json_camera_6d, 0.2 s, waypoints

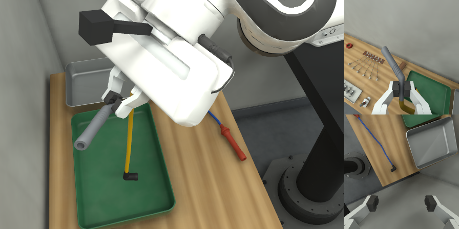R 23 -334 942, -18 82 54, -98 -21 0, 80. L -67 -16 422, -60 78 18, -62 -59 51, 8. Camera 1557, -2 -64 -77
{"right": {"position": [0.023, -0.334, 0.942], "rotation": [-0.115, 0.527, -0.842, -0.977, -0.215, -0.001], "gripper": 0.080}, "left": {"position": [-0.067, -0.016, 0.422], "rotation": [-0.505, -0.194, -0.841, -0.622, -0.594, 0.510], "gripper": 0.008}}

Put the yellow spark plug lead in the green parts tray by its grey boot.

{"right": {"position": [0.023, -0.335, 0.943], "rotation": [-0.116, 0.526, -0.842, -0.977, -0.214, 0.001], "gripper": 0.080}, "left": {"position": [-0.080, -0.021, 0.426], "rotation": [-0.501, -0.198, -0.843, -0.621, -0.597, 0.509], "gripper": 0.000}}
